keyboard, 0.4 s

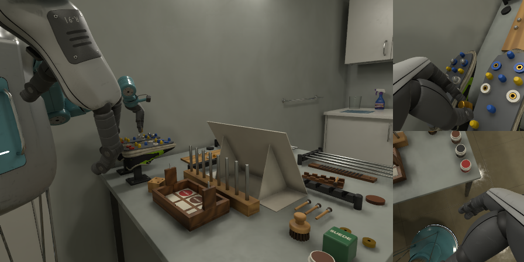R -155 37 262, -58 65 49, 71 70 -9, 96, tips 15 -12 123, 21 106 124, 4 106 125. L -270 169 1026, 0 100 3, 3 3 -100, 4, tips 16 -34 124, 16 -60 125, 7 -45 63. Base. Camera 416, -1 18 98, 100 4 0

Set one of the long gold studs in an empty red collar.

L> a28 f30 s44 k1 x4
